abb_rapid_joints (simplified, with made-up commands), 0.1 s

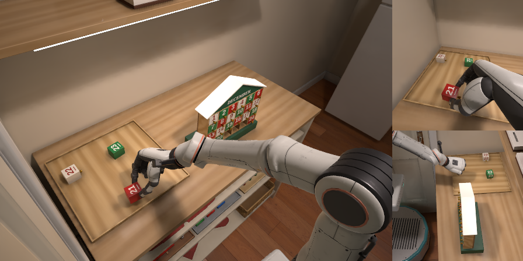R joints -5 2 127 55 26 -42, 581 179 80, -4 50 -87, 100 -2 -5, 20, tips 21 37 176, 21 96 177, 9 61 93, -14 57 83, -30 57 75. Torso joints 448. Base. Camera 89 345 852, 55 -44 -71, -58 -81 6
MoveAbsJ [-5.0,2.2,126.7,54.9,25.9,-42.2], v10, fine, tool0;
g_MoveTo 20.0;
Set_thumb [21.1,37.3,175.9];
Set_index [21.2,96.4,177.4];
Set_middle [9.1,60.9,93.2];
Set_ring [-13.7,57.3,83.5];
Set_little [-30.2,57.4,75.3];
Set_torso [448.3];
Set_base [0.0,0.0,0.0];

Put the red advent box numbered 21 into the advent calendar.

MoveAbsJ [-1.7,-3.7,129.9,35.4,23.8,-17.8], v800, fine, tool0;
g_MoveTo 5.5;
Set_thumb [23.2,60.5,169.5];
Set_index [24.7,72.5,170.5];
Set_middle [9.1,62.0,90.9];
Set_ring [-14.7,58.3,81.1];
Set_little [-30.0,58.0,73.3];
